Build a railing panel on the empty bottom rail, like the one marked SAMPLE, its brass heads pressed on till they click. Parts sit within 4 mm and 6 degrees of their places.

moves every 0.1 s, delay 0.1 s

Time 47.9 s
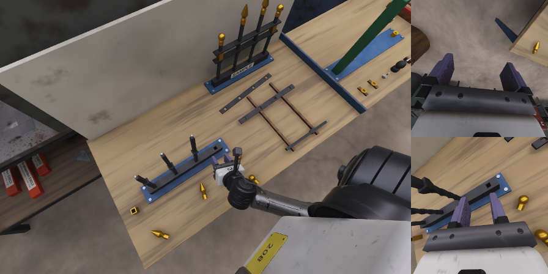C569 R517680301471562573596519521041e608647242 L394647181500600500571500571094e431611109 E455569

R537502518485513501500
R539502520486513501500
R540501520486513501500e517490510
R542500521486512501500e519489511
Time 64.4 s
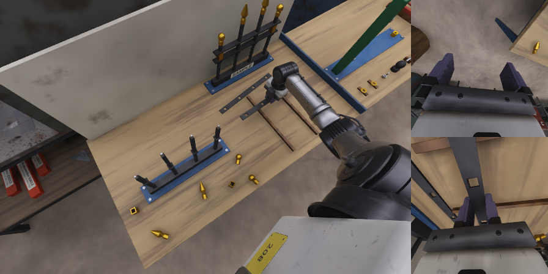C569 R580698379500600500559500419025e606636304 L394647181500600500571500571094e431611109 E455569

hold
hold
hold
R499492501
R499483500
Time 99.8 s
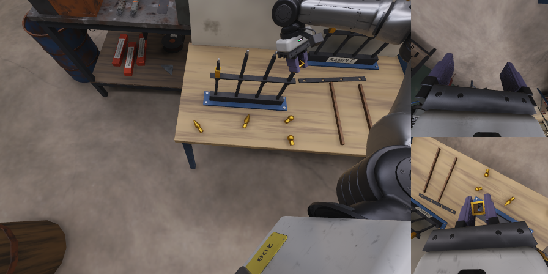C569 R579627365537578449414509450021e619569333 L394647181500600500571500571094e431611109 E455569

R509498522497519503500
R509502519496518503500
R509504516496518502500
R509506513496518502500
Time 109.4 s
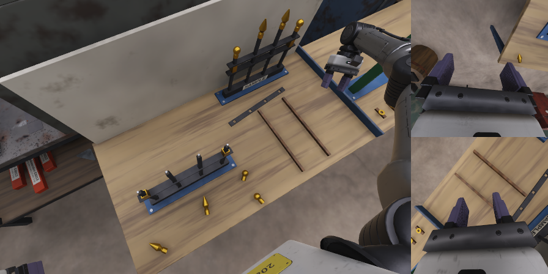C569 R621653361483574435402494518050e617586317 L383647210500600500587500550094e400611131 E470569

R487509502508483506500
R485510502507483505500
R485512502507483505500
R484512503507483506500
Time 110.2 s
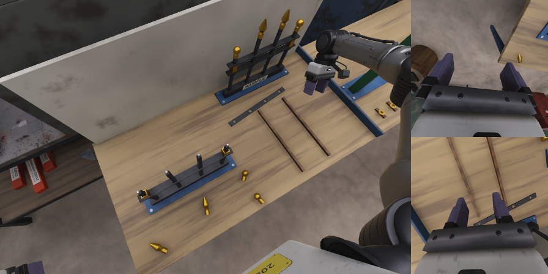C569 R607663363500586449410478463050e619585316 L383647210500600500587500550094e400611131 E470569

R480512504506483505500e494501505
R479512504505482505500e492499505
R479511504505482506500
R479511504505483506500
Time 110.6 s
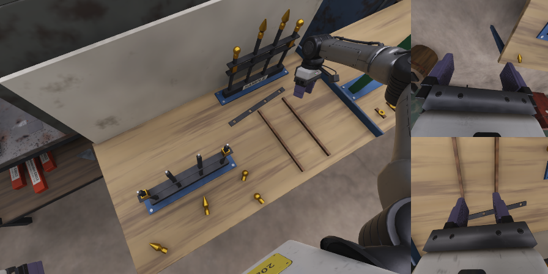C569 R598668365506590456424475440050e616585318 L383647210500600500587500550094e400611131 E470569

R479510504505483506500
R478510505505482506500
R479510505505482505500
R480509505504482505500
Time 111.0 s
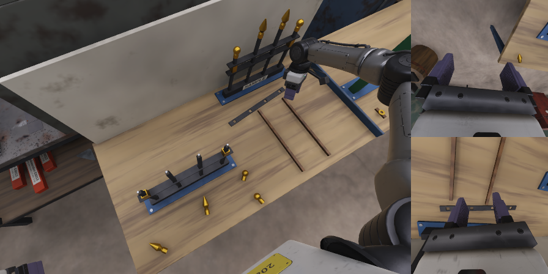C569 R589673367508593465445475421050e613587319 L383647210500600500587500550094e400611131 E470569

R480508505504482506500
R481507506505482506500
R482506506505483505500
R482506506504482505500
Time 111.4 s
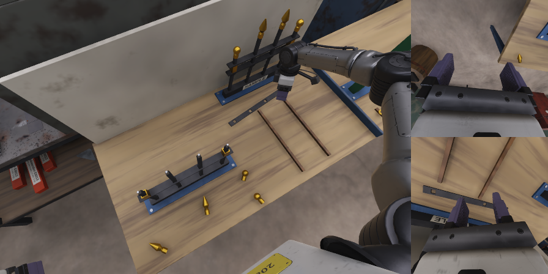C569 R581676369509596473469477408050e610588320 L383647210500600500587500550094e400611131 E470569

R482505506504482505500
R484505506504482505500
R486504506504482505500
R487504506504482505500e495499503
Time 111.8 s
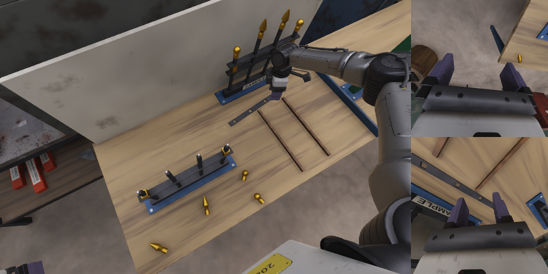C569 R574678372508598481496481402050e608590321 L383647210500600500587500550094e400611131 E470569

R488504507505482505500
R489503507505482505500
R491504506504482504500
R493504506504482504500
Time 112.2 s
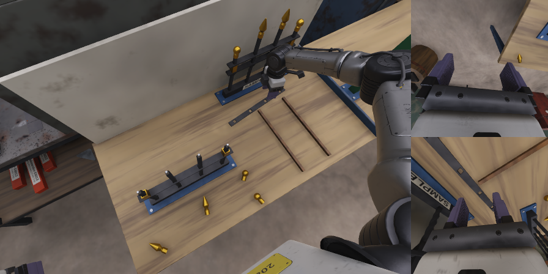C569 R570679374506599488520487403050e606589322 L383647210500600500587500550094e400611131 E470569

R494505506504482504500
R496505505505482504500
R497506505505482504500
R498507504504483504500
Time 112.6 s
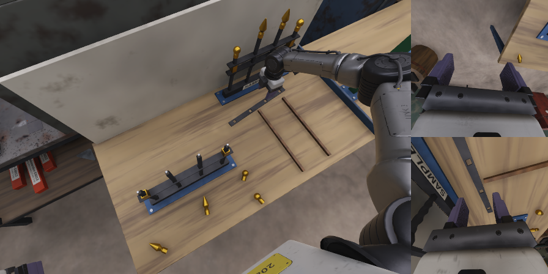C569 R568681376502600495545495411050e606591322 L383647210500600500587500550094e400611131 E470569

R499510503503487502500
R500511502502492501500
R500508501
hold
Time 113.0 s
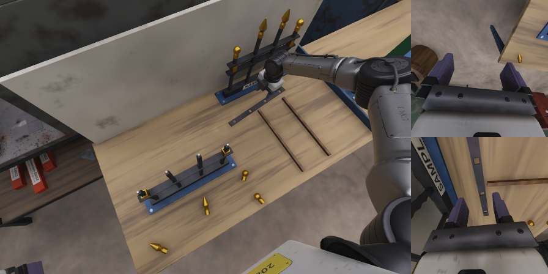C569 R567685377500600499560499420050e605593321 L383647210500600500587500550094e400611131 E470569

hold
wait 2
R500505500e499502501 L500505500e500505500
R500513500e499510501 L500513500e500513500
R500519500e500519500 L500520500e500520500
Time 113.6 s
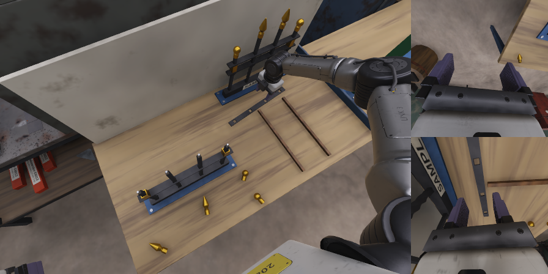C569 R568685378500600499559500420050e605594322 L383647210500600500587500550094e400612131 E470569

R500520499e501520499 L500520500e500520500
R500515500e501515500 L500515500e500515500
R500507501
hold
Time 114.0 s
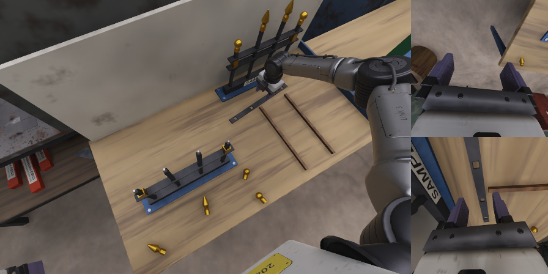C569 R567685378500600499559500419050e605593322 L383647210500600500587500550094e400611131 E470569

hold
hold
hold
R503506501500500500490
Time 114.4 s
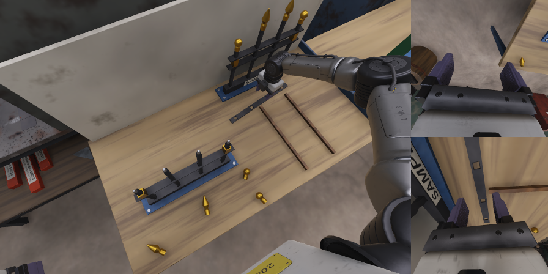C569 R568685378500600499559500419050e605593322 L383647210500600500587500550094e400611131 E470569

R505513502
R507524502501501500500
R505531503
R504530502
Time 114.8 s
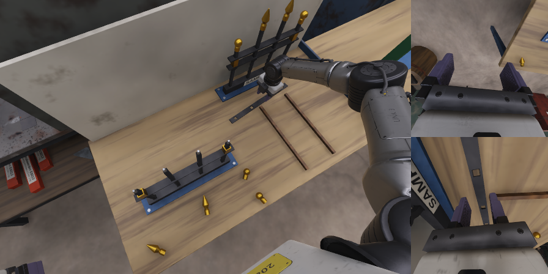C569 R570694379500600500559500419040e601599321 L383647210500600500587500550094e400611131 E470569

R501524501
R501518500
R500514500
R498508503
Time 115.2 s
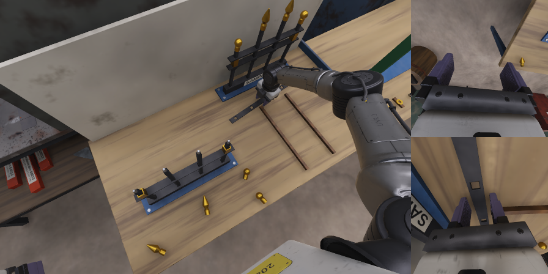C569 R570702379500600500559500419040e597604321 L383647210500600500587500550094e400611131 E470569

R495502507
R494500508
R493500507
R492500501
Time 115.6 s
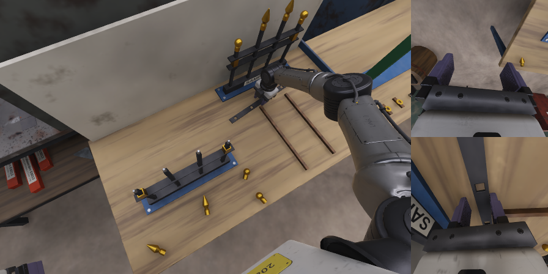C569 R569703381500600500559500419040e591607321 L383647210500600500587500550094e400611131 E470569

R491500497
hold
R498500498
hold
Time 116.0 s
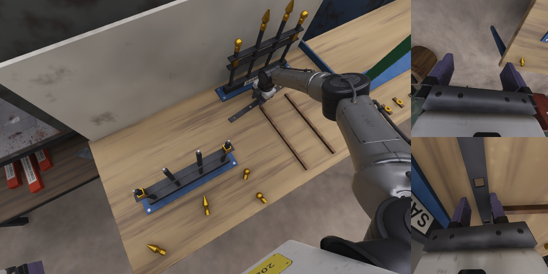C569 R566703380500600500559500419040e592607321 L383647210500600500587500550094e400611131 E470569

R500500500500501500460
hold
R500500500500500500500
R500500500
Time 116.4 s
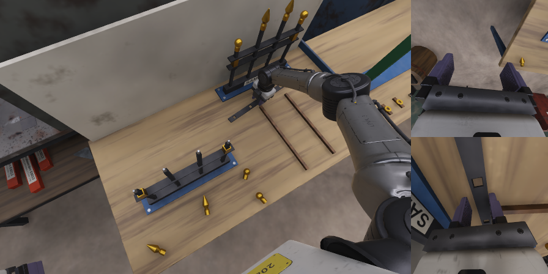C569 R566703380500600500558500419028e592607321 L383647210500600500587500550094e400611131 E470569

hold
hold
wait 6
R500498500
R500493500
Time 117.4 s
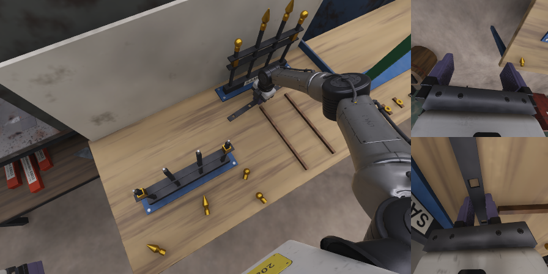C569 R566703380500600500558500419025e592607321 L383647210500600500587500550094e400611131 E470569

R500484501
R500475502e514480505
R501473501
R500479501
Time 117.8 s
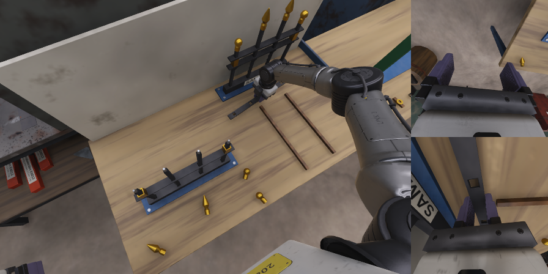C569 R566696380500600501558500419025e596602322 L383647210500600500587500550094e400611131 E470569

R500487500
hold
hold
hold
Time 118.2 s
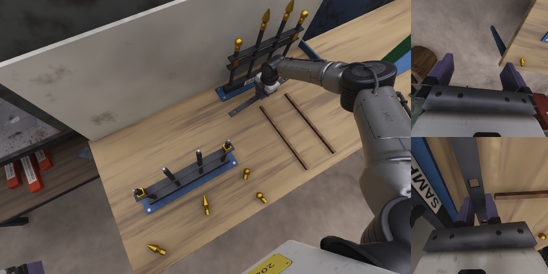C569 R566692380500600500558500419025e599598323 L383647210500600500587500550094e400611131 E470569

hold
R499492499
R497484496
R492473488
R486467478499500500500
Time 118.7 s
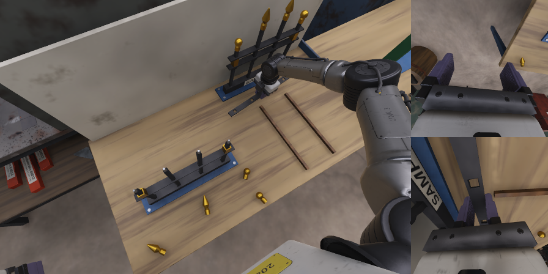C569 R566689380500600501558500419025e601596323 L383647210500600500587500550094e400611131 E470569

R480464470
R475465466
R471466465499500501500e511483499
R469468466e507484500
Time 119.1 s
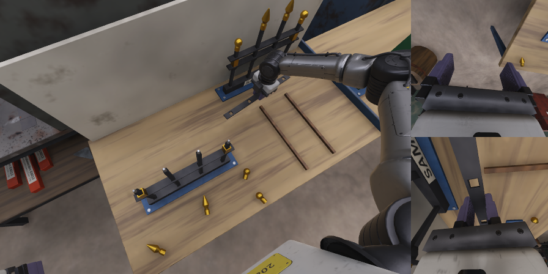C569 R556674366500600500558500419025e611586321 L383647210500600500587500550094e400610131 E470569

R467469467498501500500e500487503
R466469467
R464469467
R464470468
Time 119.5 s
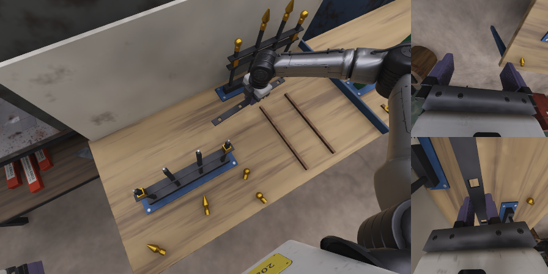C569 R543661353500600499557499418025e610581322 L383647210500600500587500550094e400611131 E470569

R463470469499501501500
R462470470
R462470471499501500500e479492511
R462470471499501500500e474492512
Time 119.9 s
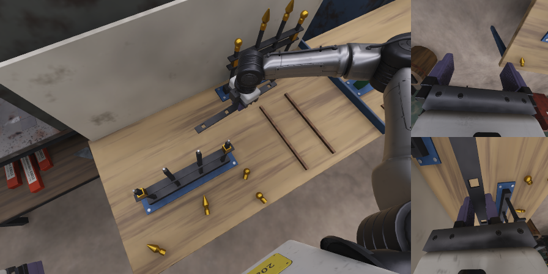C569 R530650341500600499556499417025e606580324 L383647210500600500587500550094e400611131 E470569

R463470471e471491512
R463470471500501500500
R463470470500501500500
R464470469500501501500
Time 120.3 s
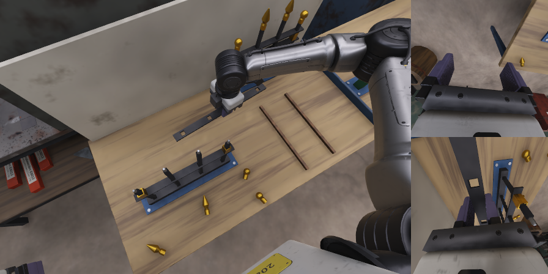C569 R512637327500600498554499416025e591576331 L383647210500600500587500550094e400611131 E470569

R465470468500501501500
R467471467499502500500
R469471464499502500500
R472472461500502500500e460485504
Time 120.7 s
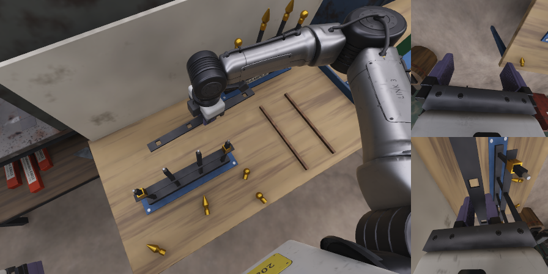C569 R498625314500600498552498415025e575572334 L383647210500600500587500550094e400611131 E470569

R477475457
R482479454500502500500
R489487453500502500500
R495495456500502500500
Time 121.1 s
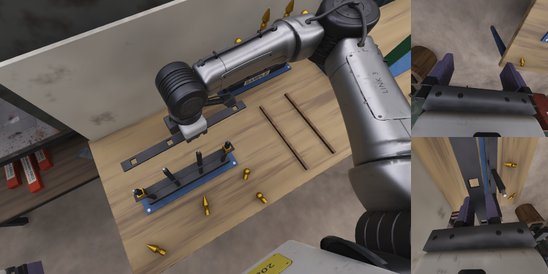C569 R489615295500600499549499413025e560567334 L383647210500600500587500550094e400610131 E470569

R499504469
R501509484
R501507495500500500500
R501502499
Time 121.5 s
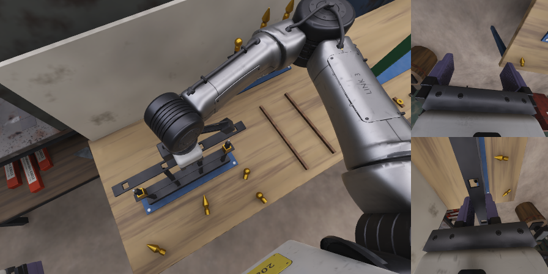C569 R489617284500600499548499412025e554569333 L383647210500600500587500550094e400610131 E470569

hold
hold
R497500500
R494502500
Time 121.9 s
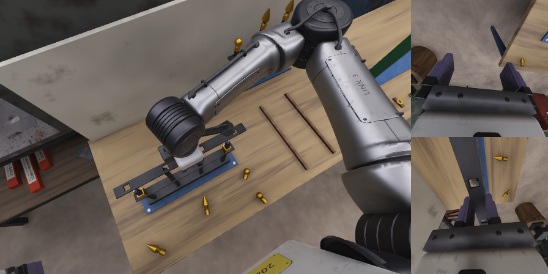C569 R489617284500600499548499412025e554570333 L383647210500600500587500550094e400611131 E470569

R494503500
R497503500
R499506500501501501500
R500509500
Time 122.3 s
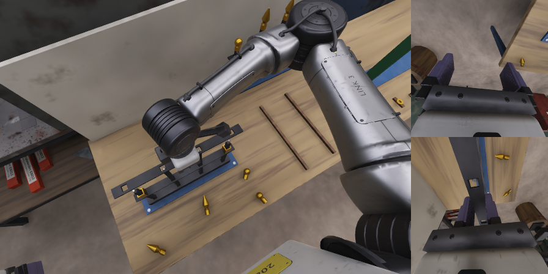C569 R487620284500600500548500412025e552571333 L383647210500600500587500550094e400611131 E470569

R500511500501500501500
R500512500502500501500
R500514500502500501500
R500517500502500501500
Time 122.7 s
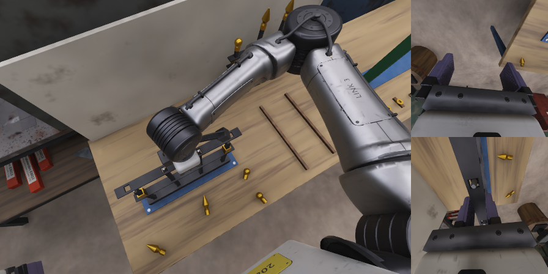C569 R487625284499600502547502412025e552573333 L383647210500600500587500550094e400611131 E470569

R500518500502500501500
R500518500502500501500
R500515500502500501500
R500513500
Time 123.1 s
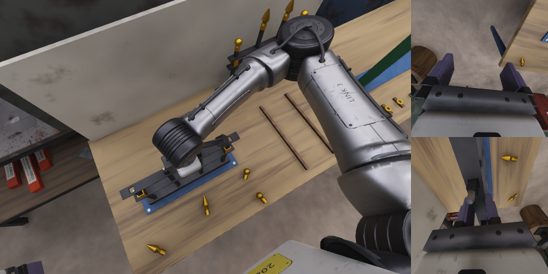C569 R487633284497600505547506412025e552579332 L383647210500600500587500550094e400611131 E470569

R500512500501500501500
R500513500501500501500
R500518500502500501500e499509498
R500522501502500501500e498510497
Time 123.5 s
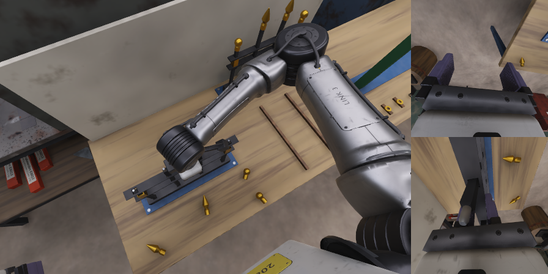C569 R487640284496600507547508412025e552583331 L383647210500600500587500550094e400611131 E470569

R500519500
R500513500
R500506500
hold
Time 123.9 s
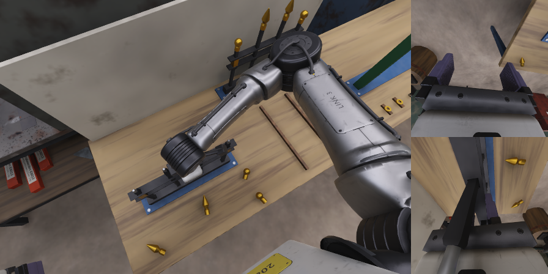C569 R487646284496600508547509412025e552586331 L383647210500600500587500550094e400611131 E470569

hold
hold
R500501501500500500520
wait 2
R500500500
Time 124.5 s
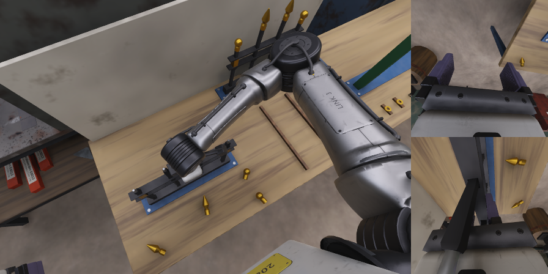C569 R487647284496600508548509412031e552587331 L383647210500600500587500550094e400611131 E470569

R500493500
R500483500
R500468500
R500456500
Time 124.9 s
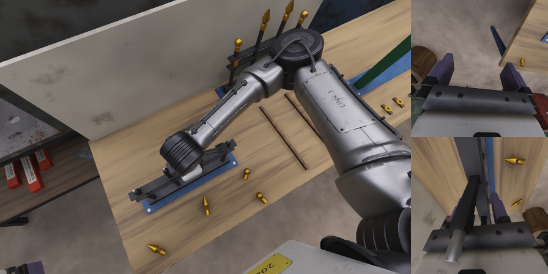C569 R487642284496600508547509412045e552585331 L383647210500600500587500550094e400611131 E470569

R500449500
R500451500
R500462500
R500476500500500500500e498481500
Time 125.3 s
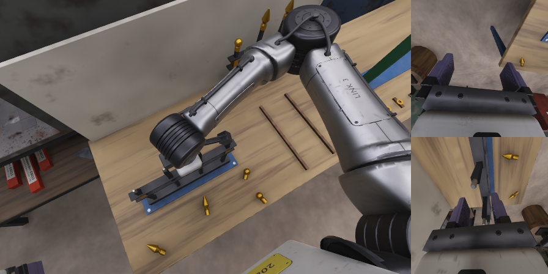C569 R487620284495600508548509413045e551571333 L383647210500600500587500550094e400611131 E470569

R500489500
hold
hold
hold
R500500500 B496500501
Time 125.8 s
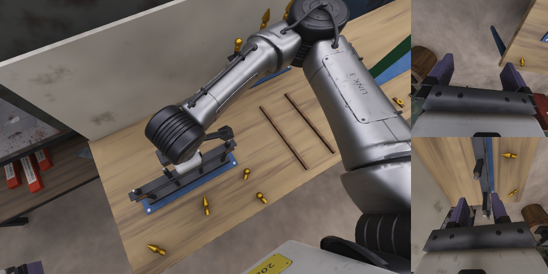C569 R487617284495600508548509413045e551568333 L383646210500600500587500550094e400611131 E470569

B487500505
B473501510
B459502514
B448502517
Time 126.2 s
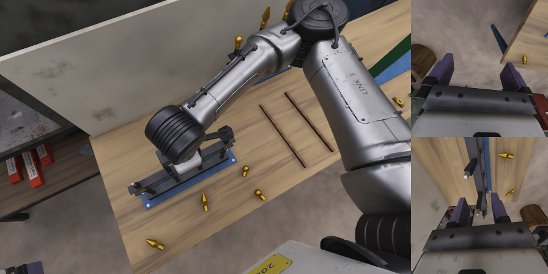C569 R487617284495600508547509412045e552568333 L383646211500600500587500550094e400611131 E470568

B441502520
B437503522
B437505522
B441506521
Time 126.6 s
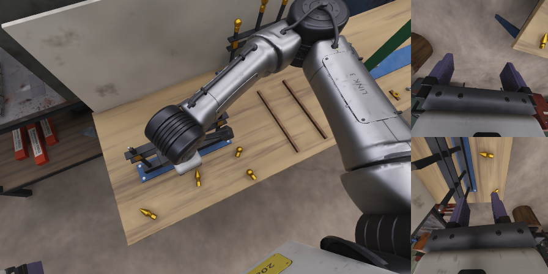C569 R487617284496600508548509412045e551568333 L383647210500600500587500550094e400610131 E470569

B449506518
B460505514
B474503509
B488501505
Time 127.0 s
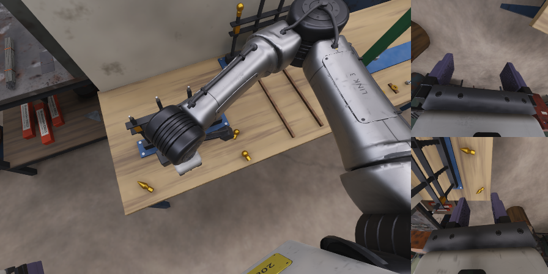C569 R487617284496600508548509412045e551568334 L383646210500600500587500550094e399610133 E470569

B495501508
B493502520
B485502538
B477503553
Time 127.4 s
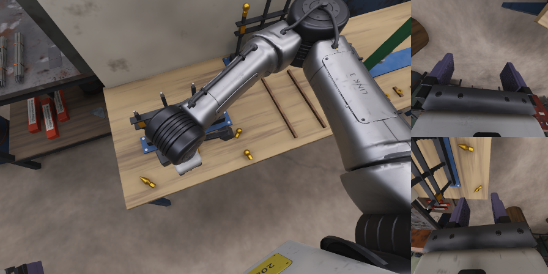C569 R487617284495600508547509413045e552568333 L383646211500600500587500550094e400611131 E470568

B473506564
B471508569
B471509569
B474509564
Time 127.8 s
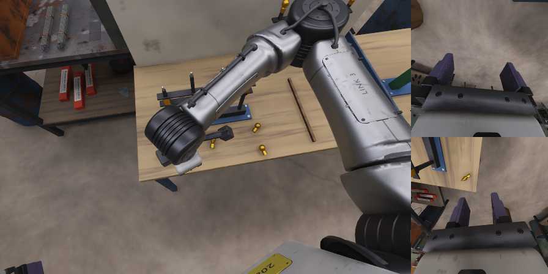C569 R487617284495600508548509412045e551568333 L383646210500600500587500550094e400611131 E470569

B479509555
B485507541
B491505523
hold
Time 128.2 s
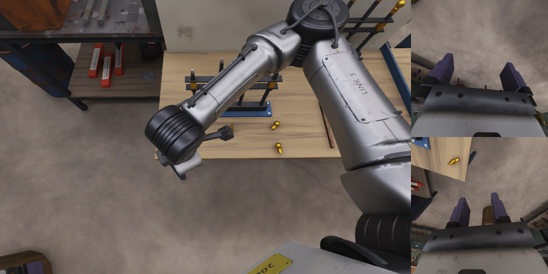C569 R487617284496600508548509412045e551568333 L383646210500600500587500550094e400610131 E470569

hold
hold
hold
hold
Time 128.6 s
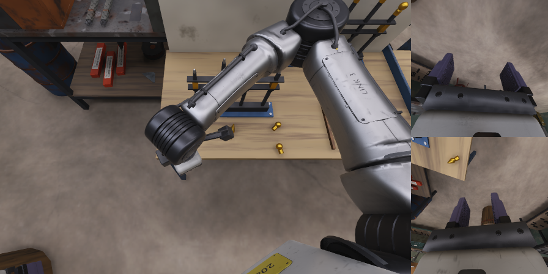C569 R487617284496600508547509412045e551568333 L383647211500600500587500550094e400611131 E470569

hold
hold
R503500501502499498506
R506503502503496496500
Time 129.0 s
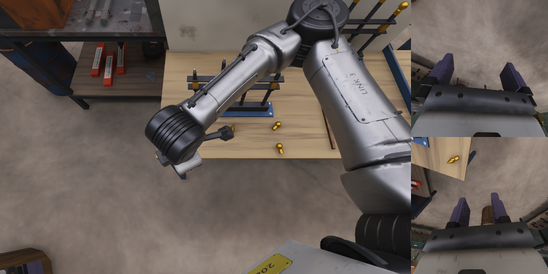C569 R487617284496600509548510413045e551568333 L383647210500600500587500550094e400611131 E470569

R514515504504492493500
R523528507505488491500
R531537509503486492500
R535540511500486493500
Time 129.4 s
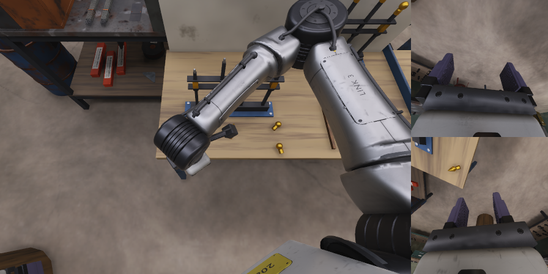C569 R496627287505599515562509422051e555571333 L383646210500600500587500550094e400611131 E470569

R538539513498486495500
R540537513497486496500
R541535514496486497500
R543533515495486498500e552508494
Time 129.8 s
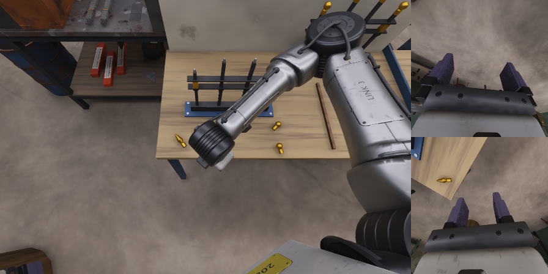C569 R512643292509599512577501436051e573579333 L383646210500600500587500550094e400611131 E470569

R544531516494487499500e556502492
R545529516494487499500
R546527516494486499500
R546525516494485500500
